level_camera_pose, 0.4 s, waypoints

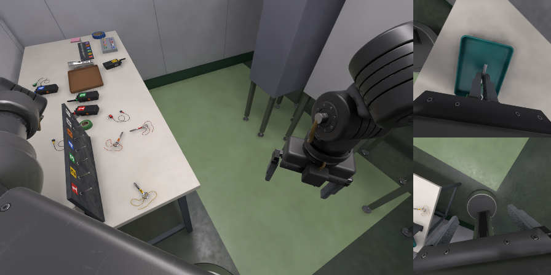R 201 391 195, 0 100 0, 94 0 -35, 110. L -620 698 198, -6 100 -7, -78 0 63, 7. Base. Camera 743, 0 76 64, 100 0 0
R550598299500600500594500465110 L345674299494600493422500563007 B500500500

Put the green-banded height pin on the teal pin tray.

L342680296494600493422500563005
